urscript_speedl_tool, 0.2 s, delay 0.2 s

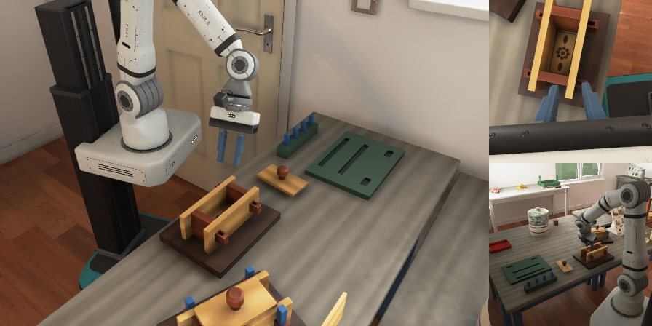R -37 569 813, -15 91 -40, -93 0 36, 32. Base. Camera 723, 0 58 81, 100 0 0

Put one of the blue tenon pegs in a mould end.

speedl(in_tool([-0.185, -0.091, -0.098, 0.37, -0.02, -0.81]), a=5)
rq_move(182)
set_base([0.000, 0.000, 0.00])
